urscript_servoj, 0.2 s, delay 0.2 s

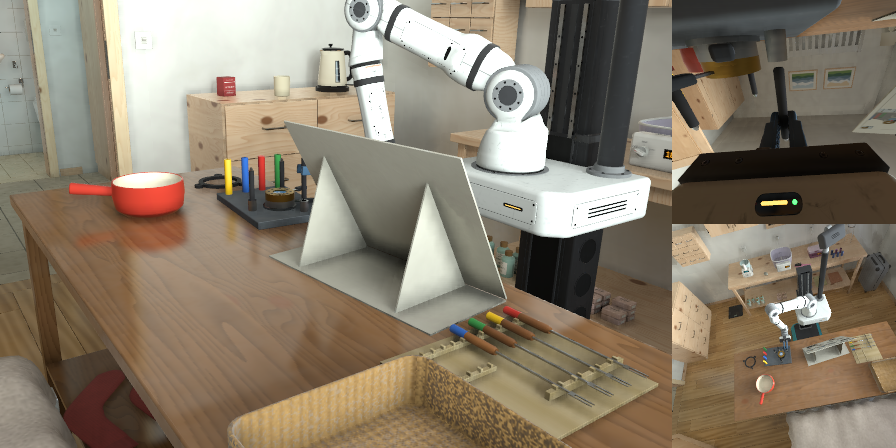R joints 67 60 134 115 101 -13, 403 -304 117, 99 -7 8, 7 100 0, 11. Torso joints 513. Base. Camera 1126 914 449, -53 -79 -31, -83 55 1
servoj([1.1723, 1.0529, 2.3357, 2.0114, 1.7575, -0.2238])
rq_move(230)
set_torso([0.513])
set_base([0.000, 0.000, 0.0000])

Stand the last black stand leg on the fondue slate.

servoj([1.1710, 1.0882, 2.3142, 2.0087, 1.7689, -0.2390])
rq_move(255)
